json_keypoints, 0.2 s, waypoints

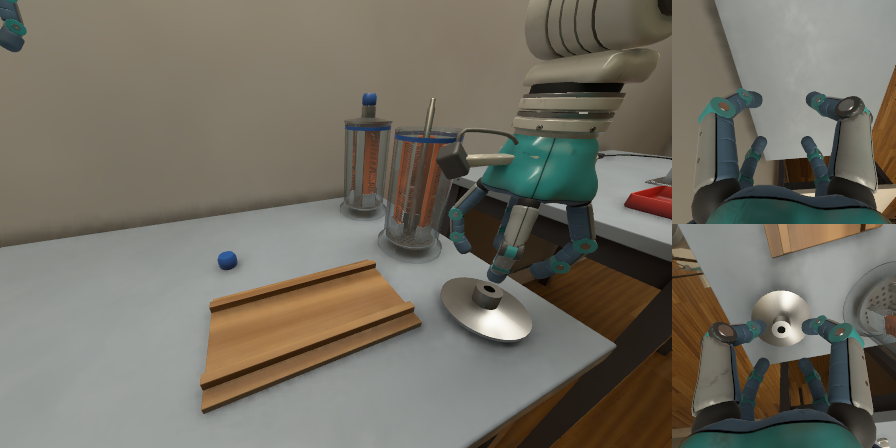R 302 -266 84, 1 0 -100, 58 -81 1, 55, tips 0 -34 123, 34 0 123, 0 34 123, -34 0 123. L 540 244 295, 0 -1 -100, -75 -67 1, 65, tips 0 40 123, 39 0 123, 0 -39 123, -39 0 123. Base. Head -18 28. Camera 164 -28 232, 84 -27 -47, -31 -95 0
{"right": {"points": [300.7, -265.7, 204.3, 279.9, -235.3, 84.0, 323.5, -296.5, 84.5], "thumb": [0.0, -34.4, 123.1], "index": [34.2, 0.0, 123.1], "middle": [0.0, 34.1, 123.2], "ring": [-34.4, 0.0, 123.2]}, "left": {"points": [540.4, 245.3, 415.2, 508.5, 215.9, 295.5, 572.2, 272.7, 294.9], "thumb": [0.0, 39.7, 123.3], "index": [39.2, 0.0, 123.0], "middle": [0.0, -39.1, 122.8], "ring": [-39.3, 0.0, 122.8]}, "base": [0.0, 0.0, 0.000], "head": [-0.316, 0.489]}

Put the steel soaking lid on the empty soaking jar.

{"right": {"points": [300.6, -265.6, 202.2, 280.2, -235.8, 81.9, 323.0, -295.9, 82.4], "thumb": [0.0, -32.9, 123.1], "index": [33.9, 0.0, 123.1], "middle": [0.0, 33.1, 123.1], "ring": [-33.4, 0.0, 123.2]}, "left": {"points": [540.5, 245.3, 415.3, 508.4, 215.8, 295.6, 572.4, 272.7, 295.0], "index": [39.7, 0.0, 123.0], "middle": [0.0, -39.3, 122.7], "ring": [-39.4, 0.0, 122.8]}, "base": [0.1, 0.0, 0.000]}
